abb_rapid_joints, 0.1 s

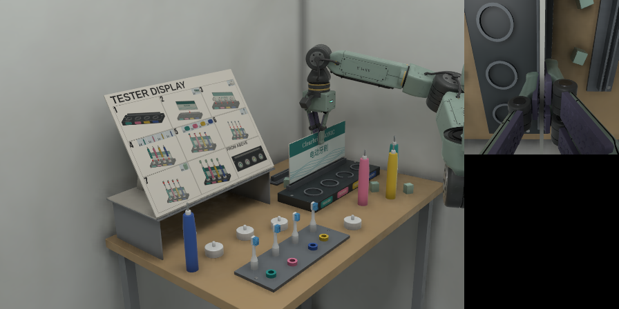R joints 65 108 -78 86 -73 103 -66, 730 -183 998, 0 -2 -100, 100 0 0, 2. Torso joints 613. Base. Camera -83 1053 1442, 66 -69 -31, -73 -68 -4
MoveAbsJ [65.3,108.5,-77.8,85.9,-72.9,103.2,-65.7], vmax, fine, tool0;
g_MoveTo 2.0;
Set_torso [613.0];
Set_base [0.0,0.0,0.0];

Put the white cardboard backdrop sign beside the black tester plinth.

MoveAbsJ [65.3,108.3,-78.4,86.6,-73.5,102.8,-65.3], vmax, fine, tool0;
g_MoveTo 0.2;
